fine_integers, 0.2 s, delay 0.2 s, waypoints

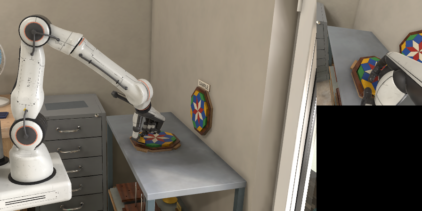R 509 45 36, -12 16 -98, 80 60 0, 8, tips 24 44 155, 26 84 157, 9 64 89, -14 60 80, -31 59 73. Base. Camera -21 -1311 618, 39 87 -28, 92 -40 3
50919,4460,3649,-13188,-26471,-1416,845,2422,4411,15469,2552,8405,15663,928,6368,8919,-1407,5994,7995,-3088,5893,7269,0,0,0

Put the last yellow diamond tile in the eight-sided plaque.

50898,4576,3567,-13264,-26430,-1413,0,2528,4981,15271,2604,7939,15420,927,6352,8945,-1426,6029,7953,-3017,5864,7327,-1,-11,0
